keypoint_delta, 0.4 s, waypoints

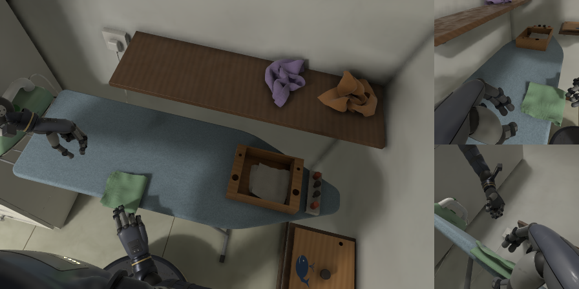R -235 941 228, -36 49 80, -20 -87 44, 52, tips 15 14 124, 24 80 125, 7 80 125, -10 40 66, -22 39 59. L -378 825 396, 28 87 -42, -85 2 -53, 17, tips 15 -31 124, 24 -63 126, 6 -63 125, -10 -40 66, -21 -39 60. Base. Camera 1833, 6 88 47, 100 -7 0

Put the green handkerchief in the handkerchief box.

R498509500498492505502499499t500500500i500500500r500500499l500500500 L501499500496500496503501502t500500500i500500500m500500500r500500500l500500500 B500500500
